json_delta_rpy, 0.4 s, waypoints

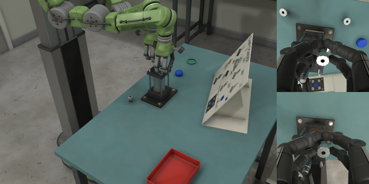R 618 -34 189, 0 0 -100, 11 -99 0, 0, tips 18 -9 143, 18 5 141, -18 19 146, -18 -18 146. L 519 25 189, 0 1 -100, -11 99 1, 0, tips 19 8 143, 18 -6 142, -18 -18 146, -18 18 147. Base. Camera 1219 -993 935, -49 62 -61, 81 59 -5

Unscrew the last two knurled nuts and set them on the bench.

{"right": {"position": {"x": -2.5, "y": -10.9, "z": 0.6}, "rotation": {"roll": 0.4, "pitch": 0.1, "yaw": -37.7}, "grip": 0.26, "thumb": {"thumb_x": 0.0, "thumb_y": -16.0, "thumb_z": 4.0}, "index": {"index_x": 0.0, "index_y": 20.0, "index_z": 5.0}, "middle": {"middle_x": 0.0, "middle_y": 7.3, "middle_z": 0.2}, "ring": {"ring_x": 0.0, "ring_y": -7.8, "ring_z": 1.1}}, "left": {"position": {"x": 2.6, "y": 10.4, "z": 0.3}, "rotation": {"roll": 0.0, "pitch": 0.2, "yaw": -38.1}, "grip": 0.27, "thumb": {"thumb_x": 0.0, "thumb_y": 18.0, "thumb_z": 3.0}, "index": {"index_x": 0.0, "index_y": -19.0, "index_z": 4.0}, "middle": {"middle_x": 0.0, "middle_y": -8.4, "middle_z": 0.1}, "ring": {"ring_x": 0.0, "ring_y": 8.3, "ring_z": -1.1}}, "base": {"forward": 0.0, "left": -0.1, "turn_left": 0.0}}
